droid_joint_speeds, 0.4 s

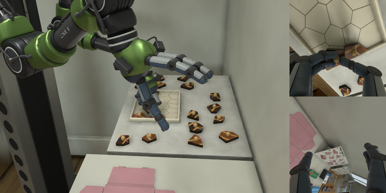R joints 1 34 92 0 -108 -1, 775 -233 418, 85 -1 -53, 53 1 85, 126, tips 0 -75 146, 12 74 147, -12 74 147. L joints 7 -23 104 14 -46 156, 367 239 45, -3 1 -100, 99 -17 -3, 5, tips 0 11 129, 12 -11 130, -12 -11 131. Torso joints 796. Base. Camera 1006 -660 687, -52 71 -47, 82 57 -4

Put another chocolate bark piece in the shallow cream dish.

[0.00, 0.00, 0.00, 0.00, 0.00, 0.00, 0.00, 0.000, 0.000, 0.000, 0.000, 0.000, 0.000, 0.000, 0.000, 0.000, 0.00, 0.01, -0.14, 0.06, 0.15, -0.12, 1.00, 0.000, 0.000, 0.000, 0.000, 0.000, 0.000, 0.000, 0.000, 0.000, 0.000, 0.000, 0.000, 0.000]
